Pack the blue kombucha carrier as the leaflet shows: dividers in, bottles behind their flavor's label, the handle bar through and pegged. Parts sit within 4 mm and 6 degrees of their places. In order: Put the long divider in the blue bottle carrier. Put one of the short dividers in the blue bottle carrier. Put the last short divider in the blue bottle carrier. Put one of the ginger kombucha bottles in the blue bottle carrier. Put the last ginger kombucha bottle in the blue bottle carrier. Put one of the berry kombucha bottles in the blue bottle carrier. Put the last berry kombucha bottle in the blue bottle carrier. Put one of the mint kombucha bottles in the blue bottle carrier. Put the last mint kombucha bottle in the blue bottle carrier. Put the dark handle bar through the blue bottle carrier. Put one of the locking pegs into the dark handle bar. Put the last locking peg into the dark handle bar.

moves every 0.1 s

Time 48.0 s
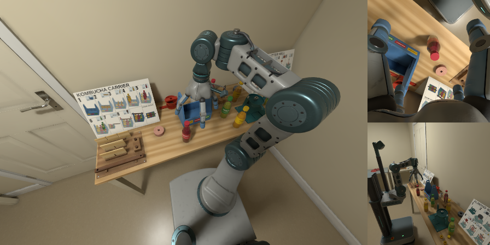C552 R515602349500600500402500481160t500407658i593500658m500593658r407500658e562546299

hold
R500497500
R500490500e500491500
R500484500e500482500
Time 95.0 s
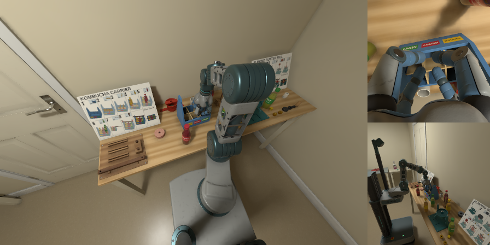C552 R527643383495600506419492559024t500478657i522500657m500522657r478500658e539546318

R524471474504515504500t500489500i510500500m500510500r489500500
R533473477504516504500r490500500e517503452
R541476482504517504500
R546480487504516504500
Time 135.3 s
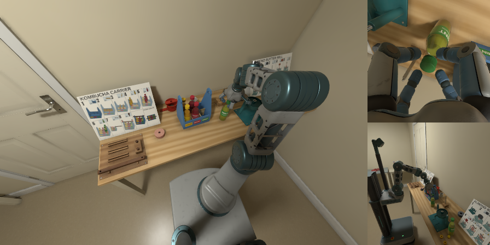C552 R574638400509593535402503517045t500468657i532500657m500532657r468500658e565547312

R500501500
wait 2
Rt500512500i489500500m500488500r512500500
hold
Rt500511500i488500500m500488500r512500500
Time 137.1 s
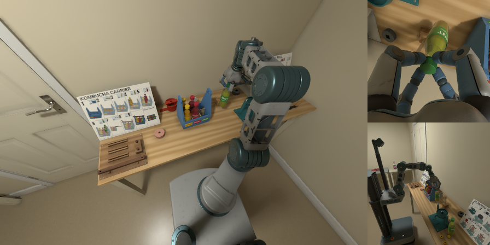C552 R570616417510593534402503519022t500480655i522500656m500521656r478500656e560549323

R468486540501502499500
R461489534501502500500
R456491529501503500500
R453493523501503499500
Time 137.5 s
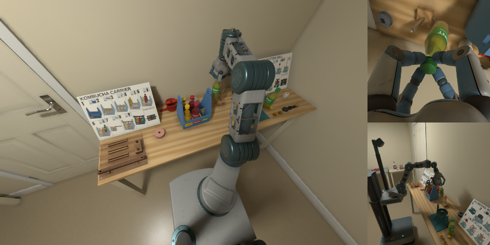C552 R554612432511593534403503522022t500480655i522500656m500521656r478500656e549554338

R450493517500503499500
R448495511500504499500
R448496507501505499500
R452498502501505499500
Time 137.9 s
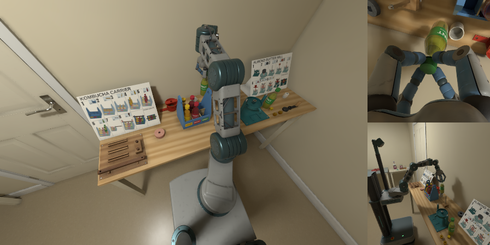C552 R533610437513593533404503528022t500480655i522500656m500521656r478500656e532558347

R460499498500506499500
R471501493500507499500
R481503488499508499500
R493504481499509499500
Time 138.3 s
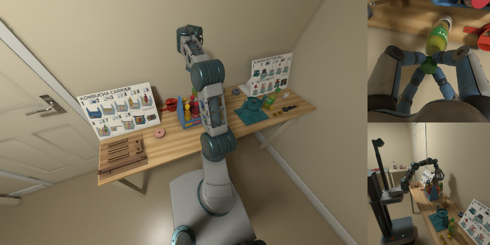C552 R519610435517593532407504537022t500479655i522500656m500521656r478500656e519560349

R502505474500510499500
R511506467500510499500i463499473r536499475e521486476
R518505461499510500500e526486472
R518504464499509500500e523487473
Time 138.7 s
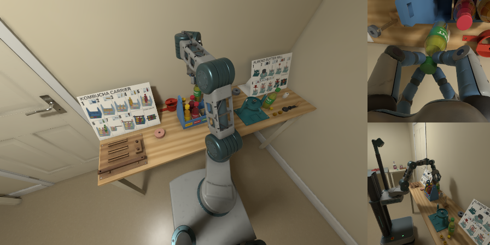C552 R523613422522593529414505550022t500479655i522500656m500521656r478500656e526554339

R514502471499507500500
R508501482499504500500
R504500492
hold
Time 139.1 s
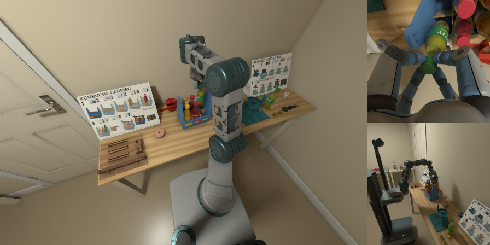C552 R527614414524593527417505556022t500479655i522500656m500521656r478500656e531551332

hold
R501505500499500501500
R501510501498500502500
R502512501
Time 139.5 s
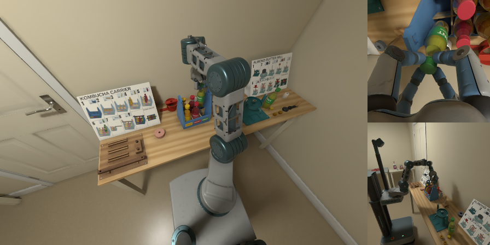C552 R527616414523594525417505556022t500479655i522500656m500521656r478500656e532551333

R500512500
R500516499
R500521499t500521488i463499473m501464474r536499475
R500526499
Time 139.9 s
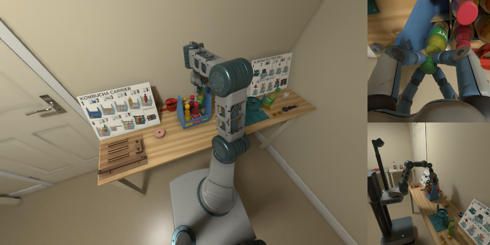C552 R528624414523594525417505556022t500479655i522500656m500521656r478500656e534552333

R499527499500500501500
R500525499
R500520499
R500511499
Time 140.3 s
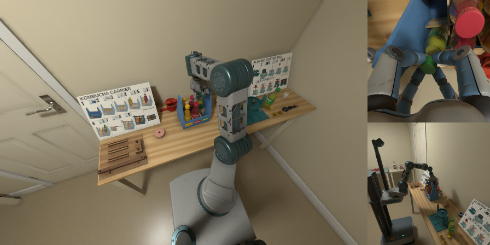C552 R528635414522594524417505556022t500479655i522500656m500521656r478500656e535553335

Ri462499472m501464474r536499474
Ri462499472m501464474r536499474
Ri462499472m501464474r536499474
Ri462499472m501464474r536499475
R500499500t500511495i479499489m501480489r520499490
Rt500500499i500500499m500499500r499500500
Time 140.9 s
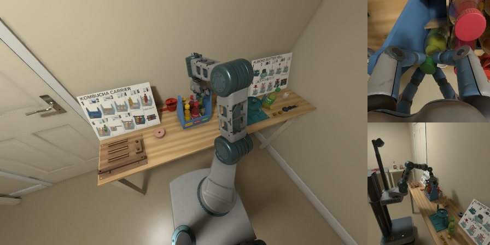C552 R528636414522594525417505556023t500479655i522500656m500521656r478500656e535553335

Rt500498500i502500500m500502500r498500500
Rt500498500i502500500m500502500r498500500
hold
hold
R500495500
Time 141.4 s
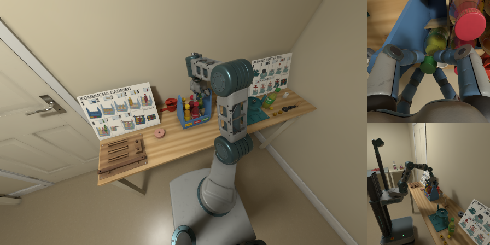C552 R528636414522594525417505556028t500476655i525500656m500524656r475500656e535553335

R500485500
R500474500
R500465500
R501461500t500499500i501500500m500502500r499500500
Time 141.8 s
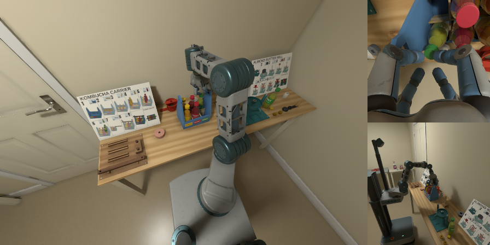C552 R528624414522594525417504556028t500476655i525500656m500524656r475500656e535552333

R500460500t500497502i502500501m500504501r498500501
R500465500t500496502i503500501r497500501
R500473500m500503501r497500501
R500484500
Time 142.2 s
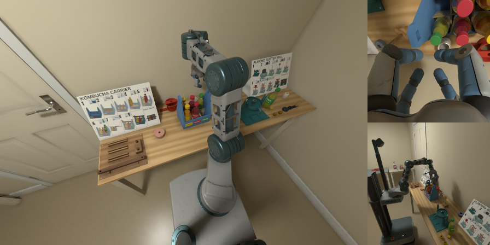C552 R528610414521595525417504556035t500473657i527500657m500527657r473500657e531551333

R500494500t500499500
Ri501500500
hold
hold
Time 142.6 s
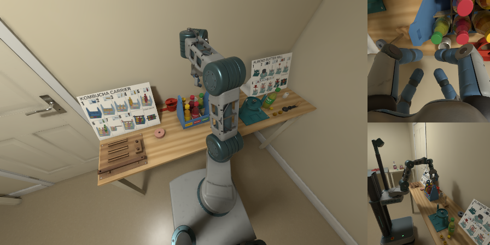C552 R528609414522594525417504556037t500472657i528500657m500528657r472500657e529551334

B499500499
B495500491
B487500477
R502499499 B478501460
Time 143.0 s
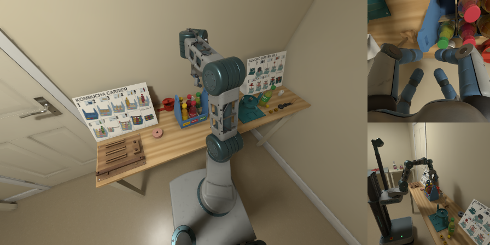C552 R528610414522594524417505556037t500472657i528500657m500528657r472500657e527551335

B471501446
R502499500 B466502438
B463502434
B463502434
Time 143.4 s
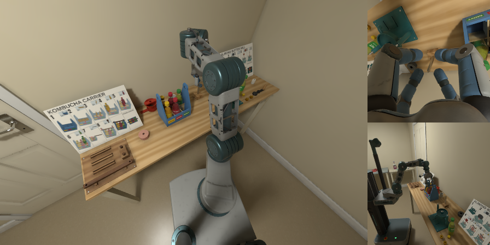C552 R528610414522594525417505556037t500472657i528500657m500528657r472500657e526551336

R500499499 B465502438
B470502446
B477501459
B485501475
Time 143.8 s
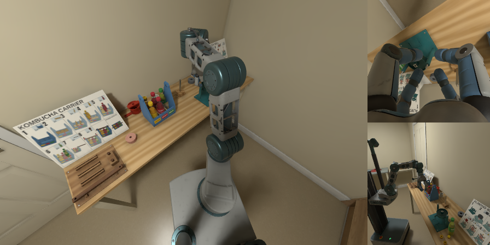C552 R528609414522594525417504556037t500472657i528500657m500528657r472500657e528551335

R497501501 B494500490
B506500495
R498501501 B521500489
B535500478
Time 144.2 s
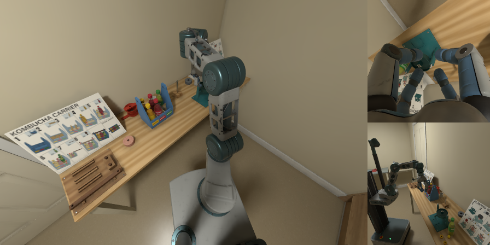C552 R527609414522594525417504556037t500472657i528500657m500528657r472500657e528551333

R501502502 B546499469
R502501501500500500500 B553498464
B557498462
B558498464
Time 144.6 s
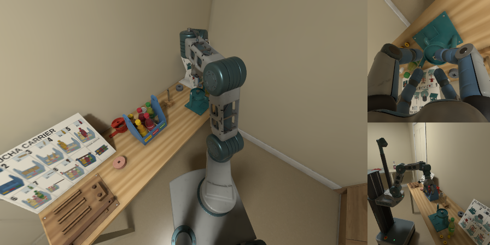C552 R528609414522594525417504556037t500472657i528500657m500528657r472500657e528551330

B555498466
B548499471
B537499478
B524500486
